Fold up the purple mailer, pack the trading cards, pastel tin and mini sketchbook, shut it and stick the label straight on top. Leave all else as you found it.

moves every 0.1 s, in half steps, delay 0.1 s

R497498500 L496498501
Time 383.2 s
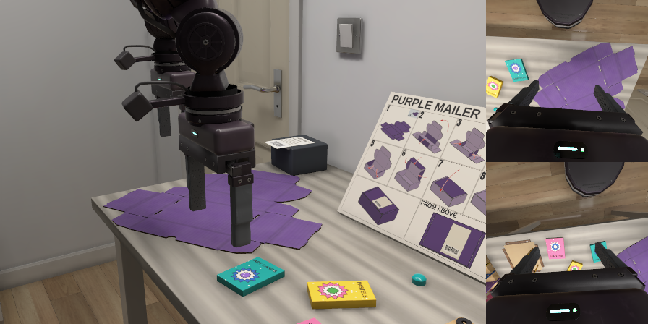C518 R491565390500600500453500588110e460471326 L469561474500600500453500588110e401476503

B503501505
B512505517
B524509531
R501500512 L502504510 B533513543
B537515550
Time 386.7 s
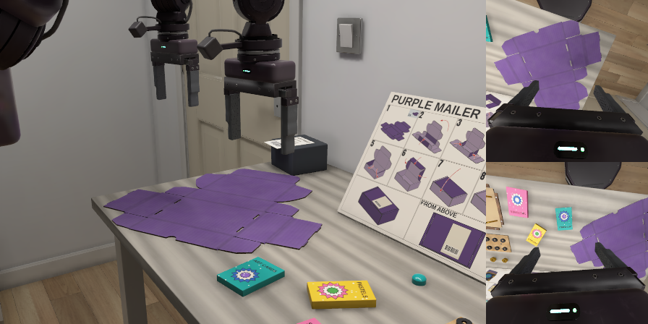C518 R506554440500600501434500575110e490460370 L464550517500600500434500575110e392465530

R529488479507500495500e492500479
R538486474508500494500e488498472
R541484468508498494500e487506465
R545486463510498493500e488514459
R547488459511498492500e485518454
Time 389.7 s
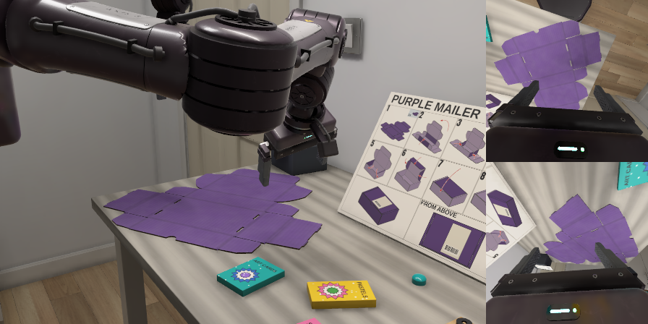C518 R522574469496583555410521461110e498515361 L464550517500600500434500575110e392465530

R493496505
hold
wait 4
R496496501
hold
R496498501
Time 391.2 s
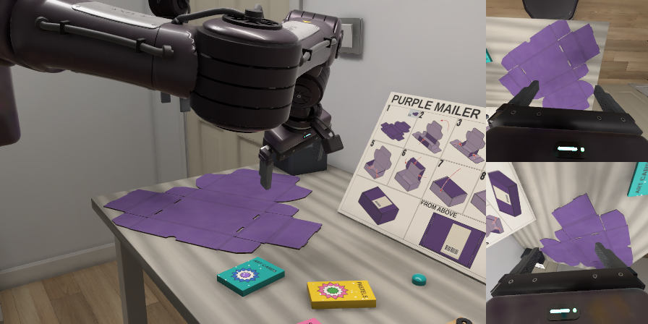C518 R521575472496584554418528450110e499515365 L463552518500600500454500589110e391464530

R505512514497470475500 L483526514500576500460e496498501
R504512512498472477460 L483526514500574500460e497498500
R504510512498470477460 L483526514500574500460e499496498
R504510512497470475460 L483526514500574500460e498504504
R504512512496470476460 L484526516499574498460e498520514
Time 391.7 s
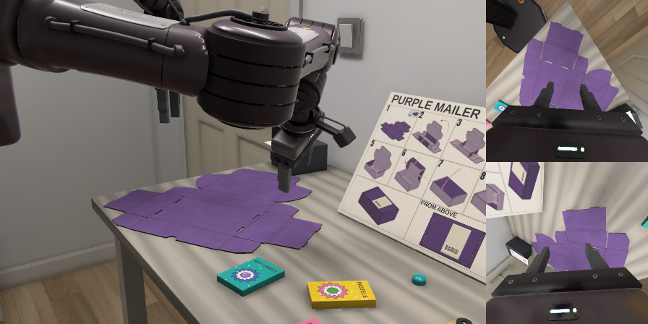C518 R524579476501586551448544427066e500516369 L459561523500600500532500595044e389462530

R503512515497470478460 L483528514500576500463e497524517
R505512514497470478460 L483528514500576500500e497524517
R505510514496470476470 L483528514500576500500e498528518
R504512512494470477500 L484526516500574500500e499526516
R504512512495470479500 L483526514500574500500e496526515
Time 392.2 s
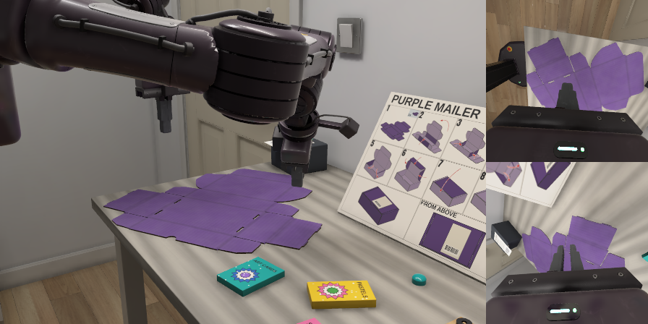C518 R526583480506588548482548414004e502516374 L455569527499600500587501550000e387468535

R502512513495470479500 L485526513499576498500e496520512
R504510512494470477500 L485526513499576498500e496522512
R504510512494468477500 L483526514502574499500e495526513
R505512514493468480500 L483526514502574499500e496526512
R505512514493470480500 L486526515500576500500e496528512
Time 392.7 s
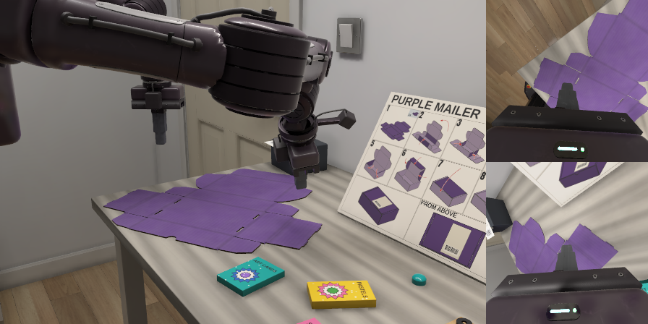C518 R527587483509589545518543412000e503516380 L451577531500600500598500480000e384474539

R504512512492470479500 L484528516500576500500e497524510
R504510512492468479500 L483528514500574500500e495526511
R504510512493468480500 L485526513500574500500e494518509
R504512512493468480500 L485526513500576500500e496520508
R504512512492468481500 L485526513500576500500e494524509
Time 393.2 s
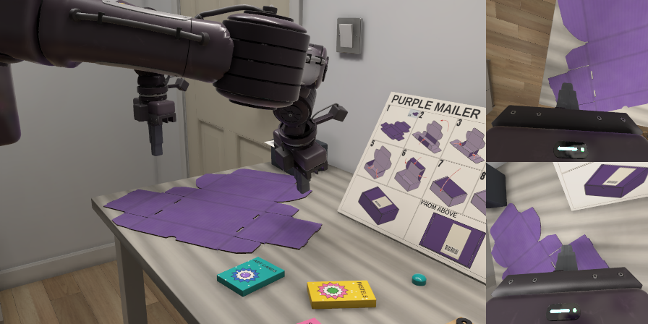C518 R529591487513590542552530420000e504515386 L448585536500600500560500420000e382480542

R505510514492470481500 L483526514500574500500e492528510
R505510514491470480500 L484526516499574498500e497524507
R504512512491468480500 L486528515499576498500e493522507
R505512511492468481500 L485526513502576499500e498514504
R505512511490468482500 L485526513502576499500e496518505
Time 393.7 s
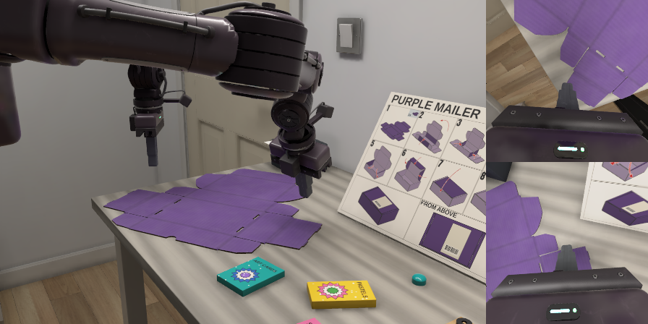C518 R531594491518590539578511438000e504514392 L444593540500600499491500400000e379486545

R504510509490470482500 L486524512500570500500e502520503
R500506507495482489500 L490516507500542500500e501510502
L497502502500514500500e504504499
hold
L498498497
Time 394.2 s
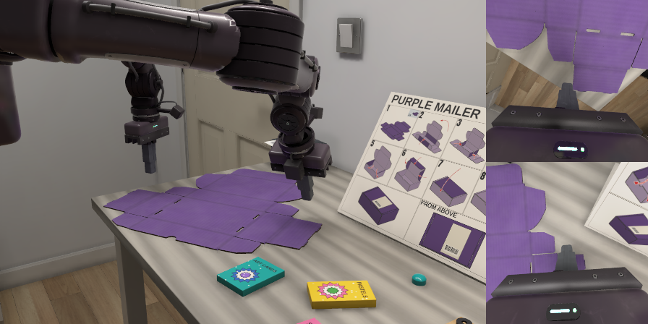C518 R532596493520591537588500452000e504513396 L442597543500600500452500412000e378489546

hold
hold
L497498500
L496498498
hold
hold
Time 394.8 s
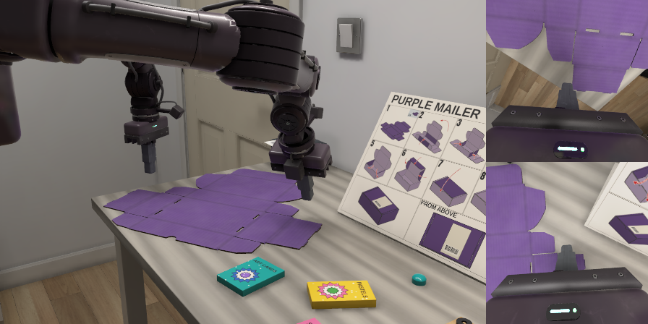C518 R532596493520591537588500452000e504513396 L442597542500600500452500412000e378489546

hold
R500528493 L503530498
R501556492 L508558497502502499500
R501554494 L505554497
R495534493500502500500 L500534500
R472514471500510500500 L490516502500508500500
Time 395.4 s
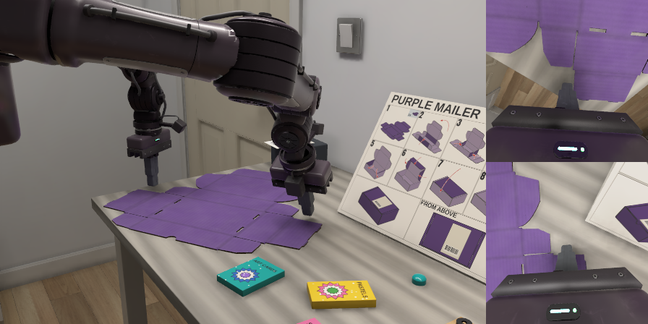C518 R533606492520591537588500452000e503517397 L443606542500600500451500413000e381494545

R452502449502520499500 L483502504500518500500e489514505
R442500443500522500500 L482498510500522500500
R442500448498522501500 L489498515500522500500
R443500454500522500500 L494498519502522499500
R443502454500522500500 L494498516500522500500e498504501
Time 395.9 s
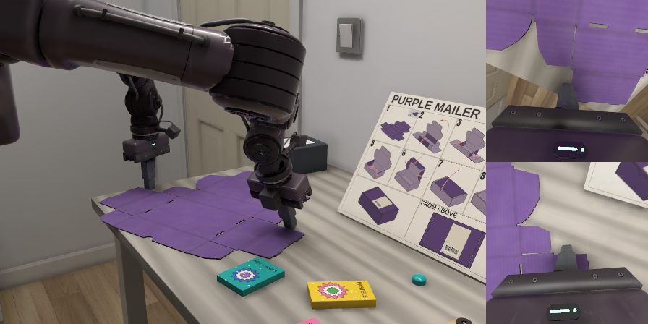C518 R521607481526590534579500439000e503519386 L441608544500600500439500421000e379496546

R441500454498522501500 L494498512500522500500e492516503
R441500458498520501500 L492500510500520500500
R463498475498512501500 L495498503500514500500
R486494490 L498492501
R500470500 L500468500
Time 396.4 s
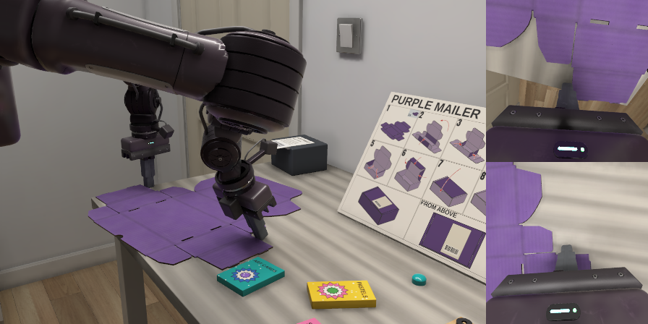C518 R507607471531591528566500425000e502520381 L439608548500600500425500434000e377497547

R500448507498500501540 L499450496499496498500
R488458525493500507540e508482546 L487464460494488487500
R475480544486500515540 L472490422488478476500
R470488555483500517540 L464504410485474472500
R469490556483500517540e496486598 L465504409482474471500
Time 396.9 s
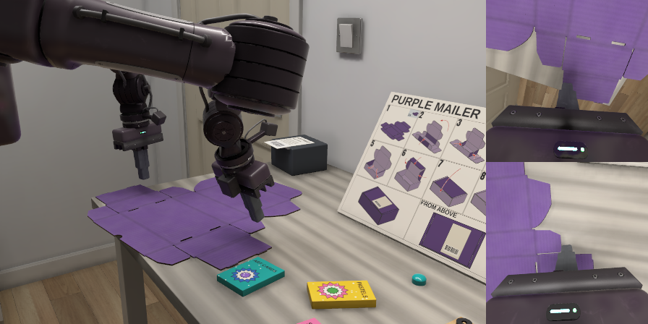C518 R505599476526594523566500425003e503517389 L437601539509599496431504427000e366494549

R470490555484500519540e491470602 L469502407482472471500
R474490553484500519540e484462599 L469502404485472472500
R472490551484500519534e476460598 L468502403485474472500
R471490552484500519500e465464603 L466502404483474473500
R471490552483500517500e453470599 L468502405483474473500
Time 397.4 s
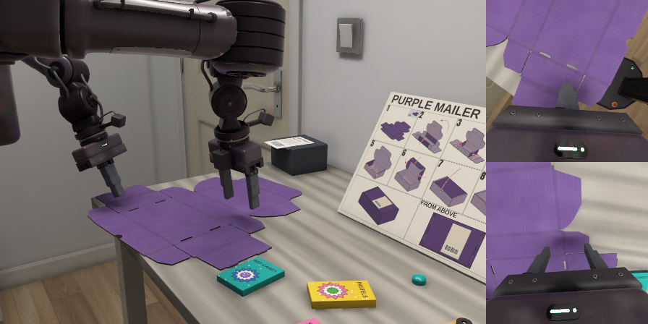C518 R498597490510599509566500425068e500509416 L429602516536593488452507413000e340503548

R472490551484500516500e443472599 L470502406484474470500e429540472
R473492548485500518500e430478598 L471502410485474472500e440544471
R475492544485500518500e417490598 L470502416487476475500e461538479
R485492530492500510500e435498568 L481500445490484482500e486526490
L493500480
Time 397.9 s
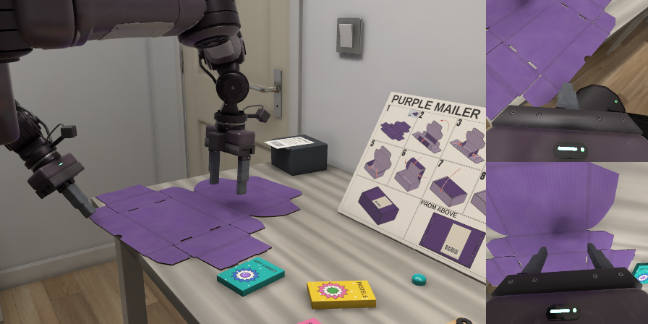C518 R490595505493599493566500425080e483502443 L420603491561578487477502403000e323513541

hold
hold
R498498497
hold
R498508494500502500500 L498502497502496499500
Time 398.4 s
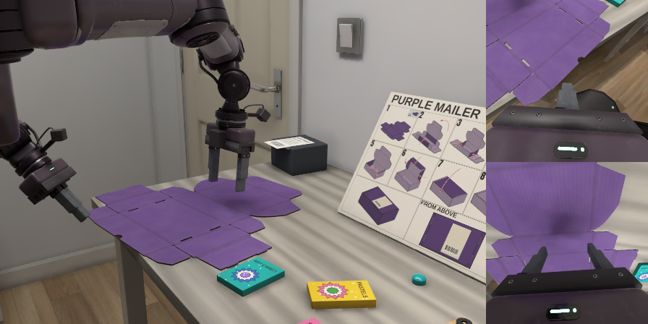C518 R489595508490599491566500425080e481502446 L419603486566574488482500402000e323514541

R504538485e495516503 L501508494500488500500e510522500
R506558481498502501500e493526505 L505514494500482500500e514530500
R504550488 L505516494500480500500
R501538494 L506524498500482500500
R498532497 L507546503
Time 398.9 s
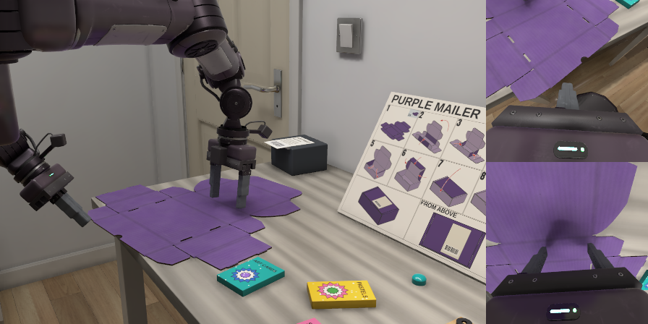C518 R490605506489599490565500424080e480507446 L419606486567574496494500400000e326520541

R498526497 L510552508
R499520496 L515530511
L518498515
L514468510501500502500
L512442506501504502500
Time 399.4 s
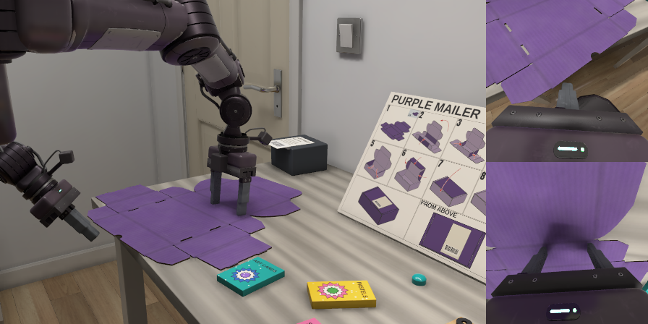C518 R490608506489599491565500424080e478509447 L422614488567574498497500400000e332525542

R499520496500500500500 L517418507500520500500
L525402512500532497500
L537398521500536497500
L545404529500534500500
L550410540501526502500
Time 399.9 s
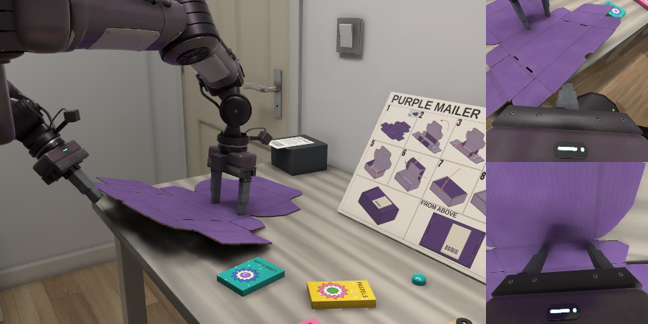C518 R490607507490599491565500424080e478509447 L425594490566574487481500402000e322511541

L558418547501516502500
L565428554500508500500e540474518
L570440558e548474520
L573452561
L574462563
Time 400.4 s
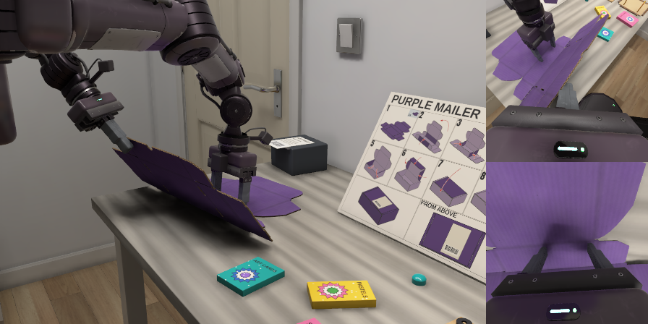C518 R490607507490599491565500424080e478509447 L442570504563574476464500407000e329503545

L574474563
L569484556
L559494549
L548500540
L534504527
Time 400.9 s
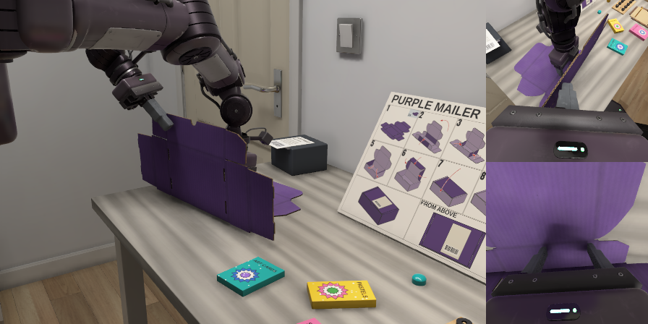C518 R490607507489599491565500424080e478509447 L461564520563574475463500407000e344501549

L522502517
L510500508
L497498495
L473496475
L451498454
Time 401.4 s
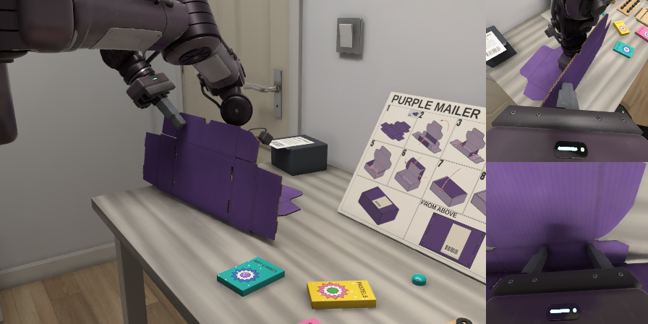C518 R490607507489599491565500424080e478509447 L465565524563574475463500407000e348501550

L438504443e451498493
L433512440
L432522438
L431534436
L432546438
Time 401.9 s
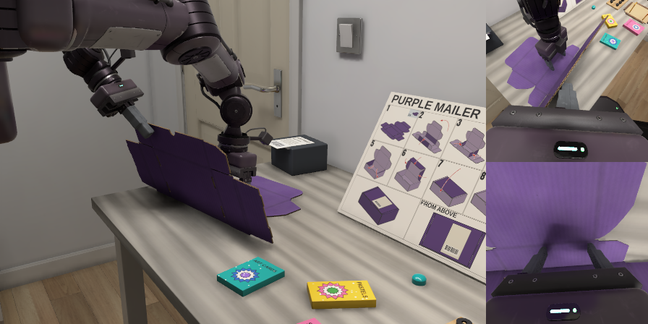C518 R490608507489599491565500424080e478509447 L448567509563574476464501407000e333502547

R493508490 L437558442
R483478483 L442568445501496502500
R468454471500498500500 L449572452500490500500
R453446467507500493500 L458570461500480500500
R439454465511500488500 L465570468500474500500
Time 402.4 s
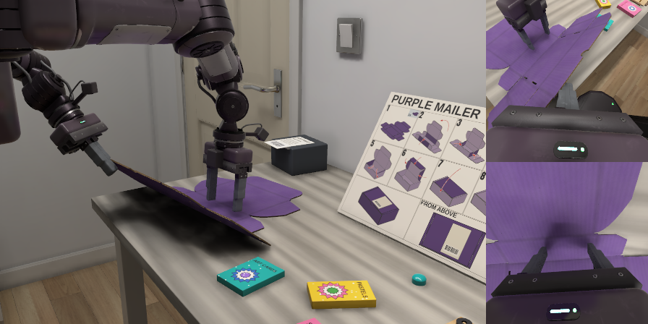C518 R487603504490599491565500424080e484504442 L431584495564574478467500405000e322508542

R441474461511500488500 L474574477500472500500e521536505
R447500459510500490500 L480578485500470500500e533546509
R459522466507500493500 L488570494502474499500e536550506
R472536474504500495500 L496556498502480499500
R482538481 L499532498500488500500
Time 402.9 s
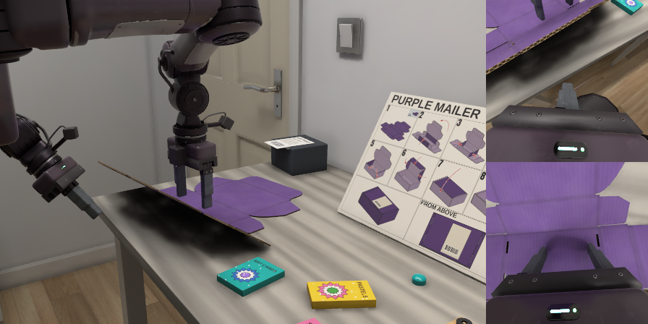C518 R472599495501600501565500424080e494501430 L424604490567574495493500400000e327519542

R488536486502500499500 L500510497
R493532493
R497532495 L500498497
R499526496500498500500
hold
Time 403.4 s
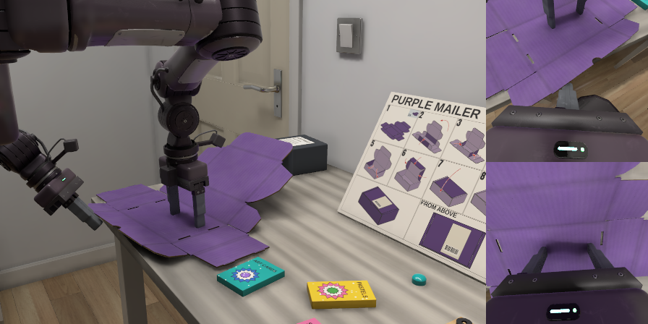C518 R469608492502600502565500424080e494506430 L424609490566575499498500400000e330522542

hold
L510482503500502497500
L517466510500504497500
L525460519
R499520496 L534460527
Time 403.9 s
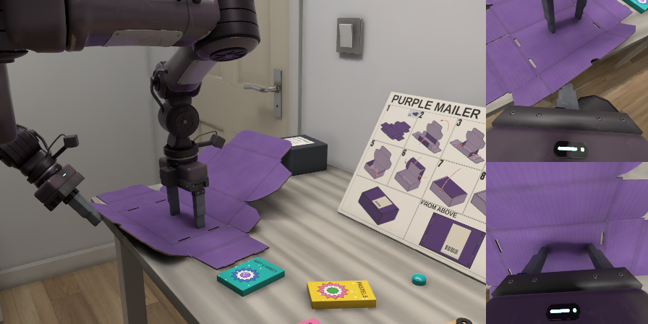C518 R469608492502600502565500424080e493506430 L424606490567574498496500400000e329520542

L547464525500500500500
L557472521
L563482519
L564494518
L555508522
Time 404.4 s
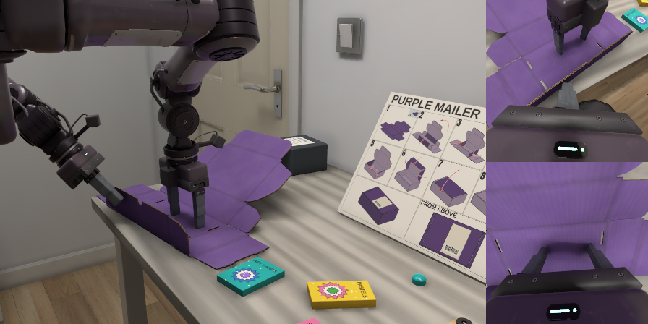C518 R469608492502600502565500424080e493506430 L436598496567574497496500400000e334517545

L543518526
L532524521
L524528517
L520530515
L520534515e524508503
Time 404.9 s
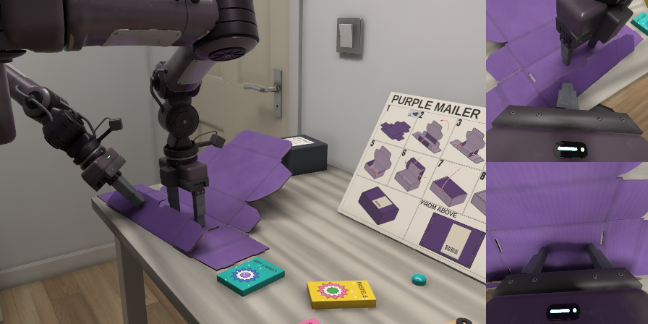C518 R469608493503600502564500424080e493506430 L444601501567574497495500400000e341519546

L520534515e523510501
hold
hold
hold
hold
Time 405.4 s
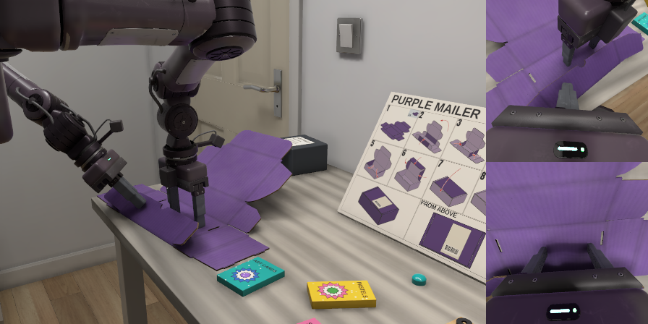C518 R469608493503600503564500424080e493507430 L445602501568574497495500400000e342519546

hold
hold
hold
hold
hold
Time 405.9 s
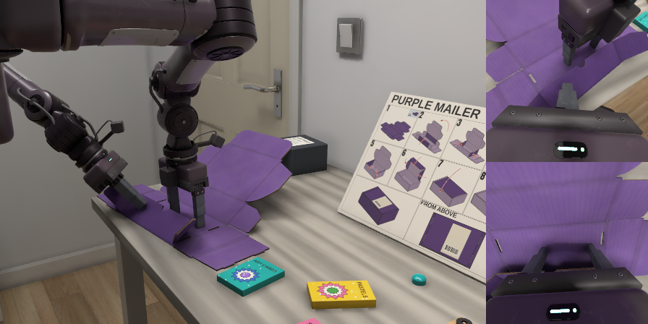C518 R469608493503600503564500424080e493507430 L445603501567574497495500400000e343519546

hold
hold
hold
hold
hold
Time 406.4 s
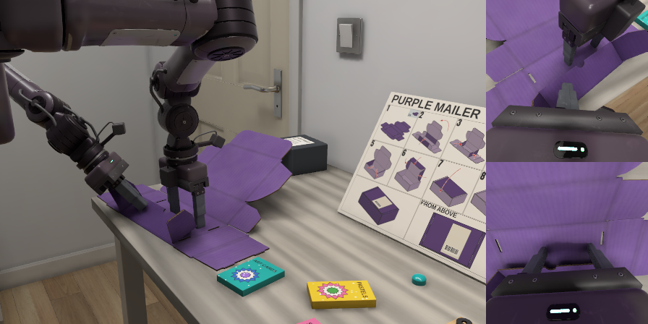C518 R469608493503600503564500424080e493507430 L445604502567574497496500400000e343520546

L505502504503508500500
L494486499502516503500
L478474493502524503500
L463472489502530503500
L456482489503530505500
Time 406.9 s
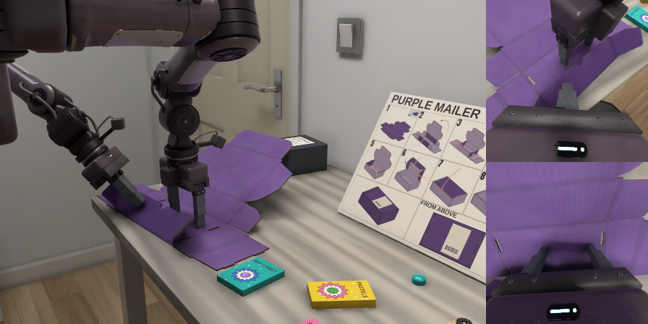C518 R469608493502600502564500424080e493506430 L443600501565575490484500401000e340516547

L459494494503526505500
L463500497502524503500
L464500498501522504500
L463504504501522504500
L464508511502522503500
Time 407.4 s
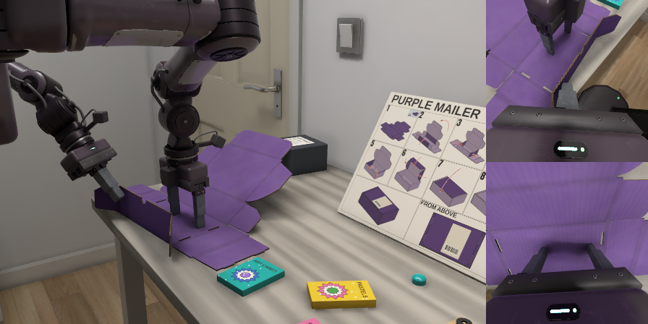C518 R469608493502600502564500424080e493506430 L432598499558578476460501408000e330511545

L463510514502522503500
L464510518501524504500
L463510534501528504500
L465510544502530506500
L479508529502520503500
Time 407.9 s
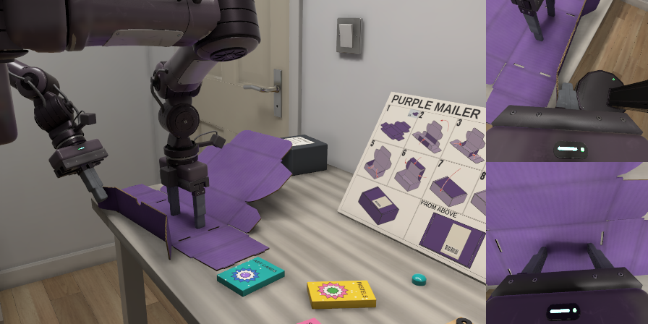C518 R469608493502600502564500424080e493506430 L422600505548580464439501420000e324508543

L494502509
hold
hold
hold
hold
L503502498
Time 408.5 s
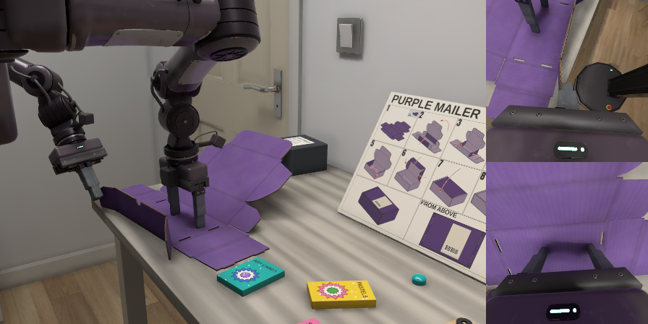C518 R469608493502600502564500424080e493506430 L419601509544581461433501426000e323507542

L506502498
hold
hold
hold
L512498521499500498500
L525496539495502496500
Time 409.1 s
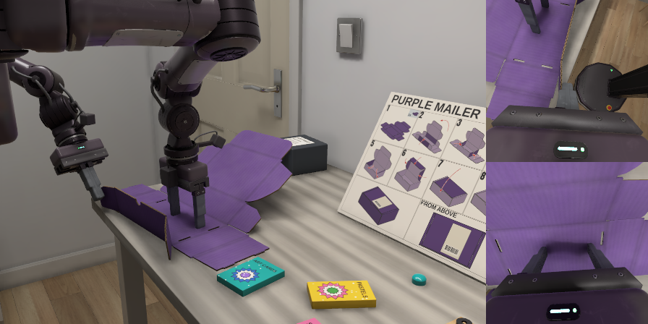C518 R469608493502600502564500424080e493506430 L420601509544581461433501426000e324507543

L541494537494502495500
L553494526493500493500e538502515
L560494509493498490500e546504517
L563494492493498490500
L555498478493496493500
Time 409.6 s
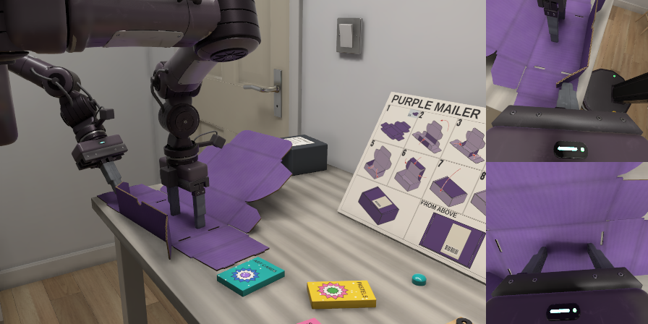C518 R469608493502600502564500424080e494506430 L431600517549575456432501426000e332508546

L546504468493494493500
L534506459494496492500
L523508457495496493500
L511510456497496495500
L502510454
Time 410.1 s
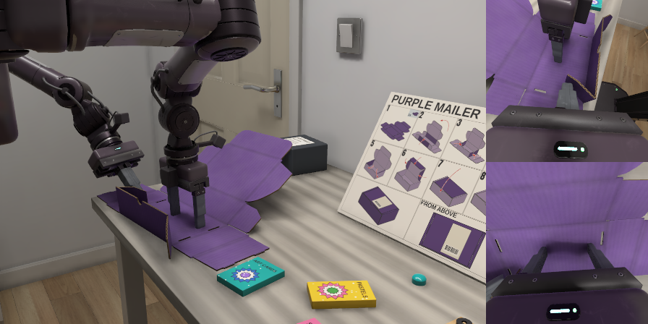C518 R469608493502600502564500424080e493506430 L443601508555569453435500424000e340513547

L496508459500498500500
L490506465
L493504480
hold
hold
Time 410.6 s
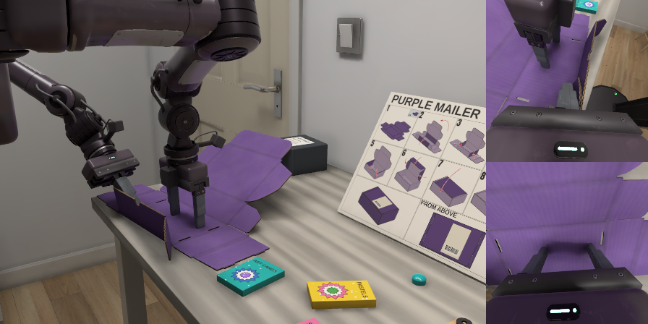C518 R469608493502600502565500424080e493506430 L442603499557568454437501423000e340515547

L499502498
L505500518
L509498545501502502500
L500496559502504503500
L485496559503504505500
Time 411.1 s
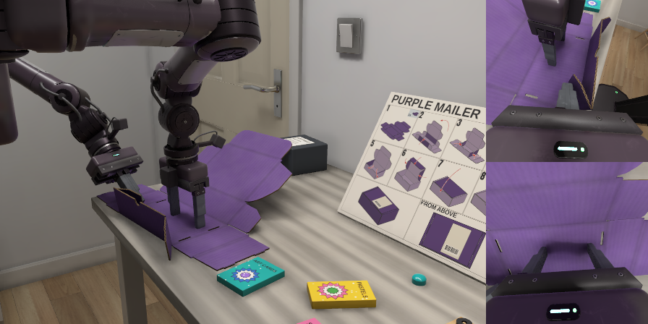C518 R469608493502600502565500424080e493506430 L443602506556569453435500424000e340514547

L465494551507504507500
L456492546510504510500
L479488547512504514500
L508484553513502515500
L525480556514500517500e542478512
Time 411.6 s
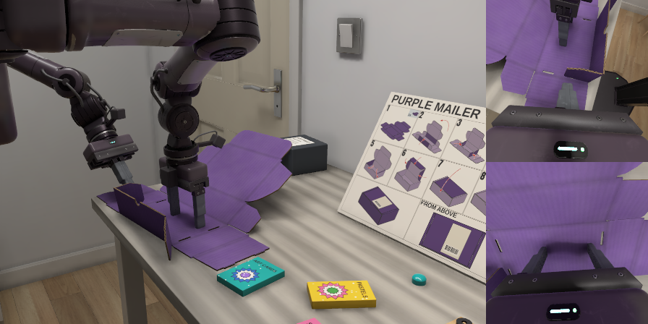C518 R469608493502600502565500424080e493506430 L436600521547577458433501426000e336510547

L531480554514500517500e552478512
L544478555516500516500e568480513
L556476556516500516500e583478510
L566482556515500518500
L571492553515500518500
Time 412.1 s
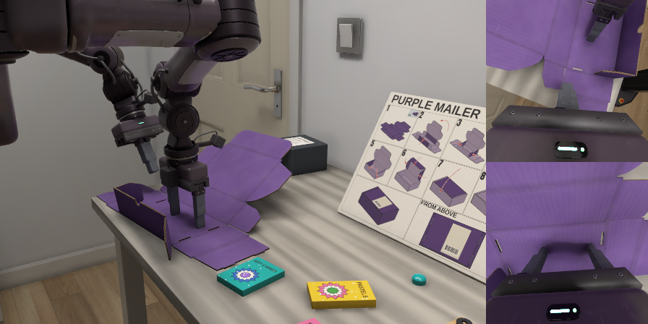C518 R469608493502600502565500424080e494506430 L448594537535589469433501426000e352504550

L569508549516502516500
L558524545515500514500
L529542524509500509500
L499554498
L481532487500500497500
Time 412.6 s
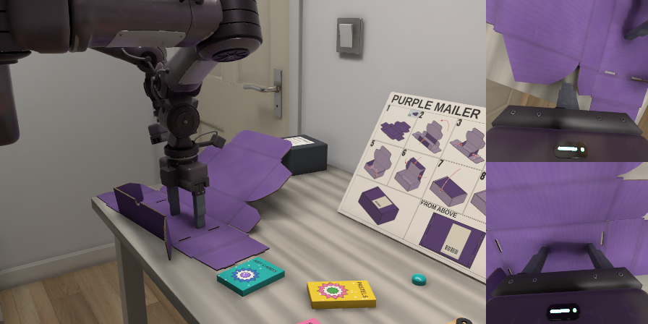C518 R469608493502600502565500424080e493506430 L462601547523595479432500427000e378503546

L480500482495498493500
L482482481491500491500
L483482475489502488500
L480482468485500486500
L477482457483500483500
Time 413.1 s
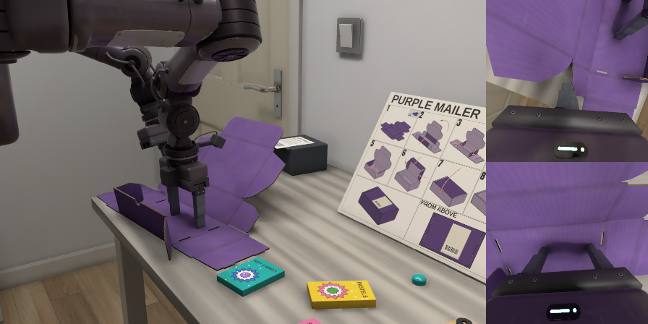C518 R469608493502600502565500424080e493506430 L457599543531591473433501426000e369505549

L485482447482498481500
L497480443479494478500
L510486444477488475500
L522494445478484472500
L535506449478482469500
